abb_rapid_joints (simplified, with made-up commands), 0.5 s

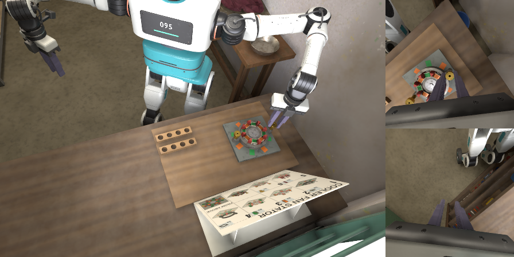R joints 100 81 -81 116 -80 106 -128, 359 -390 191, 0 0 -100, 28 96 0, 32. L joints 66 114 -71 119 -83 83 -167, 246 517 104, -1 -1 -100, -13 99 0, 25. Torso joints 314. Base. Camera 864 279 900, -51 -9 -85, -29 95 8
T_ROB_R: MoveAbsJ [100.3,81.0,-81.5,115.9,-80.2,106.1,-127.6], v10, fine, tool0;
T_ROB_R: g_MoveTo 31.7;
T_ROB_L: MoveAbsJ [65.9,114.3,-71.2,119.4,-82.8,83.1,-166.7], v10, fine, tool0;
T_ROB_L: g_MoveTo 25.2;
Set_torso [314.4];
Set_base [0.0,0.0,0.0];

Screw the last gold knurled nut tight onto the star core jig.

T_ROB_L: MoveAbsJ [65.1,114.7,-70.7,119.7,-82.7,82.4,-154.5], v10, fine, tool0;
T_ROB_L: g_MoveTo 36.2;
